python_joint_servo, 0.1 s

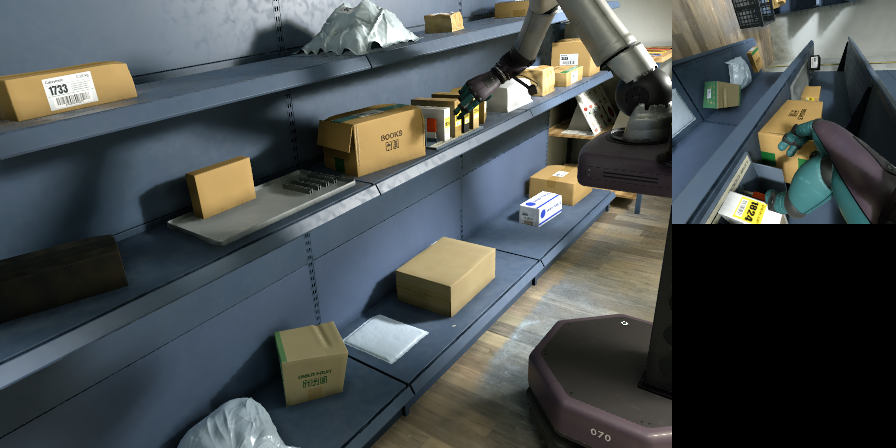R joints 0 37 -38 101 -94 -77 -7, 580 -91 908, 72 5 -69, -6 100 1, 53, tips 14 12 124, 24 81 125, 6 81 125, -10 40 66, -21 39 59. Torso joints 584. Base. Camera -264 1368 1258, 65 -65 -39, -73 -67 -10
arm.servo_j([0.005, 0.650, -0.665, 1.759, -1.646, -1.351, -0.124])
arm.gripper.move(0.053)
arm.move_thumb(0.014, 0.012, 0.124)
arm.move_index(0.024, 0.081, 0.125)
arm.move_middle(0.006, 0.081, 0.125)
arm.move_ring(-0.010, 0.040, 0.066)
arm.move_little(-0.021, 0.039, 0.059)
torso.move(0.584)
base.move(0.000, 0.000, 0.000)

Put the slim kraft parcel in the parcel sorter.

arm.servo_j([-0.196, 0.524, -0.727, 1.847, -1.728, -1.141, 0.226])
arm.move_middle(0.006, 0.080, 0.125)
